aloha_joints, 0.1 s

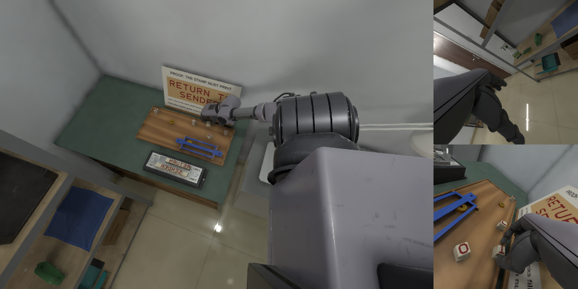R joints -21 39 68 53 -13 -6, 280 -600 824, 4 0 -100, 96 -27 4, 14, tips 15 26 124, 22 66 126, 5 44 74, -11 40 66, -27 37 60. L joints -34 4 123 146 57 -149, 277 281 933, -1 34 -94, -92 -37 -13, 96, tips 15 12 123, 26 -105 124, 5 -106 125, -16 -106 122, -40 -102 103. Torso joints 661. Base. Head -83 66. Camera 167 -59 1751, 5 -40 -91, -99 -12 0
[-0.602, 0.078, 2.152, 2.547, 0.999, -2.602, 1.00, 0.015, 0.012, 0.123, 0.026, -0.105, 0.124, 0.005, -0.106, 0.125, -0.016, -0.106, 0.122, -0.040, -0.102, 0.103, -0.371, 0.677, 1.193, 0.918, -0.232, -0.105, 0.14, 0.015, 0.026, 0.124, 0.022, 0.066, 0.126, 0.005, 0.044, 0.074, -0.011, 0.040, 0.066, -0.027, 0.037, 0.060, 0.661, 0.000, 0.000, 0.000, -1.449, 1.151]

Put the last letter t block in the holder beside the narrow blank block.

[-0.601, 0.078, 2.152, 2.547, 0.999, -2.602, 1.00, 0.015, 0.012, 0.123, 0.026, -0.105, 0.124, 0.005, -0.106, 0.125, -0.016, -0.106, 0.122, -0.040, -0.102, 0.103, -0.352, 0.670, 1.167, 0.958, -0.233, -0.159, 0.10, 0.015, 0.029, 0.125, 0.021, 0.061, 0.126, 0.005, 0.044, 0.074, -0.011, 0.040, 0.065, -0.027, 0.038, 0.059, 0.661, 0.000, 0.000, 0.000, -1.448, 1.151]
